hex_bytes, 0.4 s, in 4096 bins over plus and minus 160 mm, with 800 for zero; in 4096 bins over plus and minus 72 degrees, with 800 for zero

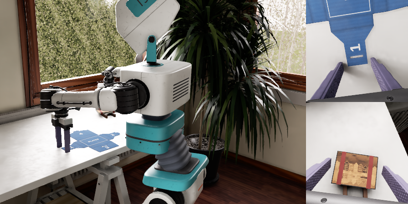R -296 628 2104, -17 91 38, 92 0 40, 128. L -429 683 1526, 0 100 0, 69 0 -72, 68. Base. Camera 695, 1 28 96, 100 -2 0

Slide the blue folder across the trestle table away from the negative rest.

76F7FF9388008008000037FE8097FF800800800A55800800800
